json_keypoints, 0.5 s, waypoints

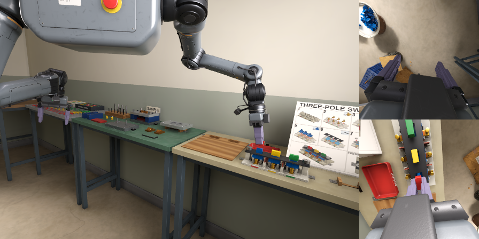R 179 -585 97, -13 -17 -98, -82 57 0, 14. L 314 357 115, 10 20 -97, 38 -91 -15, 94. Base. Camera -573 -210 334, 98 -4 -21, -3 -100 5
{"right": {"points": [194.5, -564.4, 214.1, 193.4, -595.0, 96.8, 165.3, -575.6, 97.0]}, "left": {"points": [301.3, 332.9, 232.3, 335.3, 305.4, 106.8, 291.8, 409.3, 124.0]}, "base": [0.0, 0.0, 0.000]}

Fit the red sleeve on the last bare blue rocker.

{"right": {"points": [193.6, -565.4, 207.5, 186.3, -592.0, 90.2, 169.7, -580.4, 90.4]}, "left": {"points": [301.6, 333.0, 232.5, 335.7, 305.6, 107.0, 292.2, 409.5, 124.3]}}
